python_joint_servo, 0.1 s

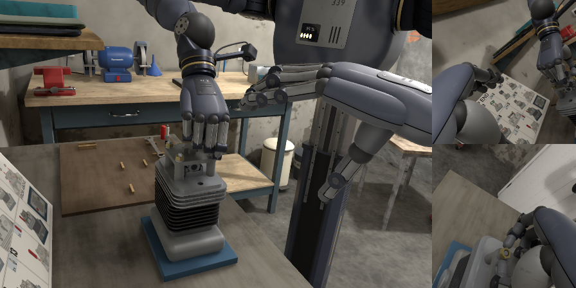R joints 99 29 -116 109 68 -34 36, 492 -2 1057, 0 -1 -100, 55 83 -1, 8, tips 17 30 106, 18 63 108, 6 43 74, -10 40 66, -22 40 58. L joints 52 36 -27 64 120 -87 -74, 594 196 1166, 3 -65 -76, -4 76 -65, 96, tips 15 12 123, 21 -106 124, 4 -107 125, -13 -107 121, -28 -103 103. Torso joints 837. Base. Camera 895 335 1286, -72 -58 -36, -65 76 7
right.servo_j([1.723, 0.509, -2.025, 1.894, 1.185, -0.601, 0.627])
right.gripper.move(0.008)
right.move_thumb(0.017, 0.030, 0.106)
right.move_index(0.018, 0.063, 0.108)
right.move_middle(0.006, 0.043, 0.074)
right.move_ring(-0.010, 0.040, 0.066)
right.move_little(-0.022, 0.040, 0.058)
left.servo_j([0.902, 0.623, -0.469, 1.113, 2.101, -1.514, -1.291])
left.gripper.move(0.096)
left.move_thumb(0.015, 0.012, 0.123)
left.move_index(0.021, -0.106, 0.124)
left.move_middle(0.004, -0.107, 0.125)
left.move_ring(-0.013, -0.107, 0.121)
left.move_little(-0.028, -0.103, 0.103)
torso.move(0.837)
base.move(0.000, 0.000, 0.000)

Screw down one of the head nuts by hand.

right.servo_j([1.735, 0.502, -2.047, 1.803, 1.594, -0.514, 0.057])
right.move_index(0.017, 0.063, 0.108)
right.move_ring(-0.010, 0.040, 0.065)
right.move_little(-0.022, 0.040, 0.059)
left.servo_j([0.901, 0.622, -0.470, 1.111, 2.100, -1.513, -1.293])
left.move_thumb(0.016, 0.012, 0.123)
left.move_middle(0.004, -0.106, 0.125)
left.move_little(-0.028, -0.105, 0.103)
